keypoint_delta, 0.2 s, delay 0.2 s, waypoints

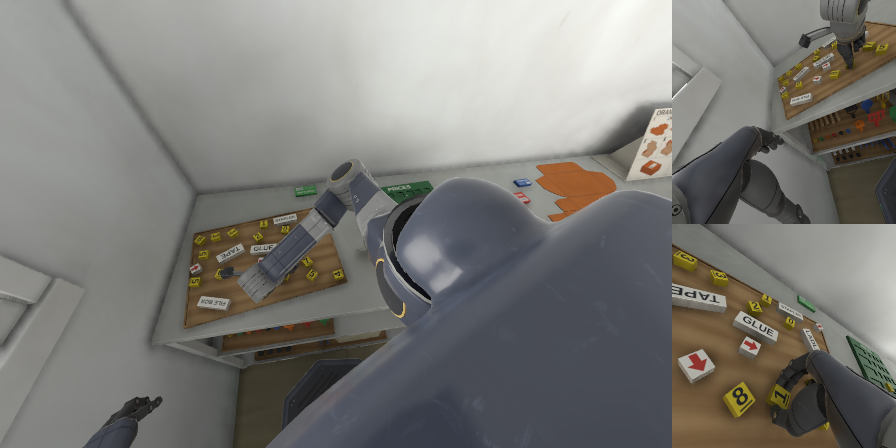R -172 678 317, 0 100 0, 12 1 99, 26, tips 15 27 124, 23 67 125, 6 67 125, -10 40 66, -21 39 60. L -325 553 -59, 0 100 0, 46 0 -89, 96, tips 15 12 123, 21 -106 124, 4 -106 125, -13 -107 122, -28 -104 102. Base. Head -47 52. Camera 706, 0 79 61, 100 0 0

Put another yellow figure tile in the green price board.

R499476500504501520500500479t504536486i498481493m499481492r500500495l501501495 L500500500 B500500500 E500500
